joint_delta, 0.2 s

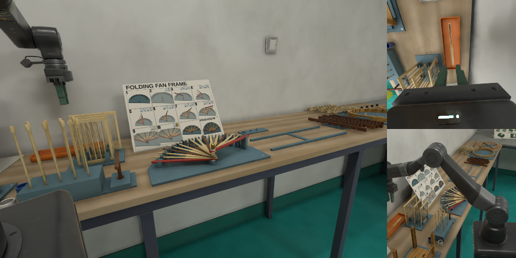R joints 10 57 48 0 75 -83, 709 -178 208, 0 0 -100, 96 -29 0, 21. Torso joints 524. Base. Camera -163 -135 266, 76 -59 -27, -62 -78 -6

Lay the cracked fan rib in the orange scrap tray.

R497452531500519503500
